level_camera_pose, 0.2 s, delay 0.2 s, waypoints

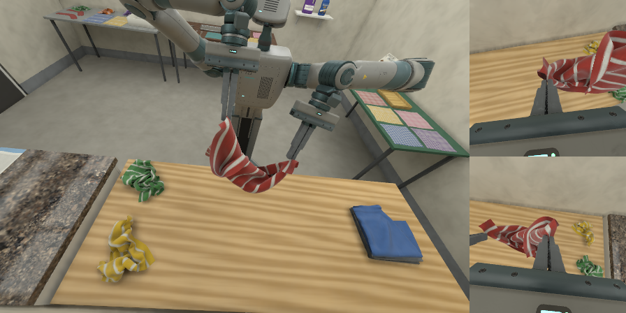R 9 301 385, -3 87 -50, -100 0 7, 3. L 236 424 366, -25 88 -41, -97 -20 16, 2. Base. Camera 1752, 8 77 63, 99 -11 0
R502575346497587450400500507003 L559606341475588459403480516002 B500500500

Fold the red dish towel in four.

R502575346496587451400500507006 L549639342451582470413457523005
